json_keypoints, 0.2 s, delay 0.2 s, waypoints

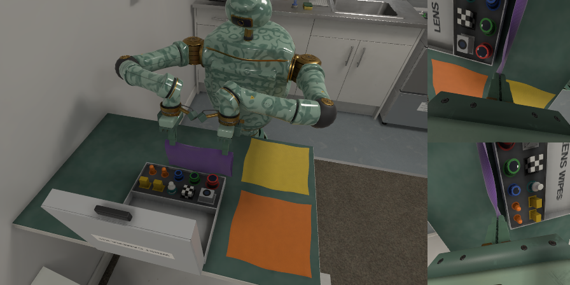R 542 -152 139, 12 1 -99, 99 11 12, 2. L 526 40 141, 13 1 -99, -99 -11 -13, 2. Base. Camera 1160 207 798, -69 -23 -69, -33 95 1
{"right": {"points": [527.5, -153.5, 258.0, 531.3, -153.3, 137.5, 553.0, -151.0, 140.2]}, "left": {"points": [510.9, 39.3, 259.9, 515.4, 38.9, 139.5, 537.0, 41.3, 142.3]}, "base": [0.0, 0.0, 0.000]}

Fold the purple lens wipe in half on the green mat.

{"right": {"points": [497.1, -157.7, 237.2, 507.1, -156.7, 117.2, 526.7, -154.5, 120.5]}, "left": {"points": [486.0, 36.2, 239.3, 495.8, 37.3, 119.3, 515.5, 39.4, 122.6]}, "base": [0.2, 0.2, 0.000]}
